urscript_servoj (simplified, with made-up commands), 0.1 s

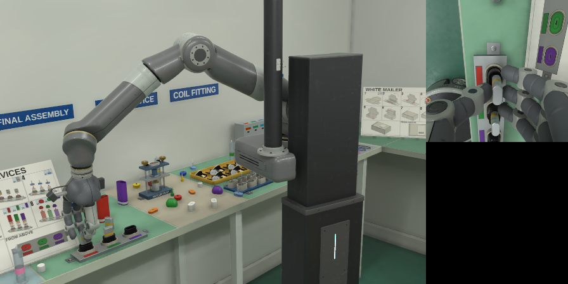R joints -90 56 -7 74 -16 57 58, 134 679 874, 11 3 -99, 96 24 11, 11, tips 0 -18 176, 30 14 178, 0 16 178, -30 13 177. Torso joints 797. Base. Camera -1122 881 1434, 87 -43 -24, -45 -89 -3
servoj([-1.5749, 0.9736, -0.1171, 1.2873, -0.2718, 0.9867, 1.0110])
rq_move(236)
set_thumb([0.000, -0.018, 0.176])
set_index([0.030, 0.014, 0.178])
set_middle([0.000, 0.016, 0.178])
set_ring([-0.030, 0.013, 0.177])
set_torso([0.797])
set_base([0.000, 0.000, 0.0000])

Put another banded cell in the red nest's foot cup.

servoj([-1.5749, 0.9821, -0.1163, 1.2896, -0.2676, 0.9723, 1.0176])
rq_move(255)
set_thumb([0.000, -0.016, 0.176])
set_index([0.030, 0.013, 0.178])
set_middle([0.000, 0.014, 0.177])
